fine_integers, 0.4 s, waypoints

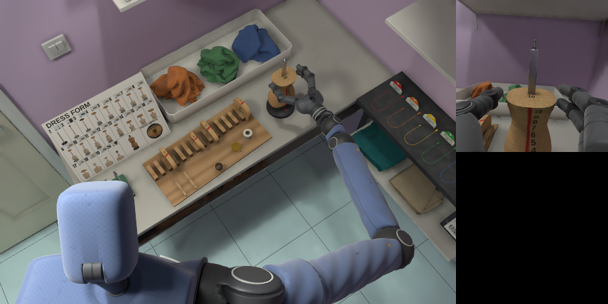R 997 -257 228, 73 68 -1, 68 -73 0, 105, tips 0 -67 177, 15 60 179, -15 60 179. Base. Camera -58 -271 1668, 44 12 -89, 16 -99 -5
99684,-25671,22762,-17941,-7031,-17778,10491,0,-6697,17699,1517,6045,17882,-1517,6042,17867,0,0,0

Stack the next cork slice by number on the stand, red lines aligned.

93812,-28297,25709,-18139,-9769,-16633,13297,0,-7922,17687,1517,7674,17832,-1517,7655,17843,7,-4,5
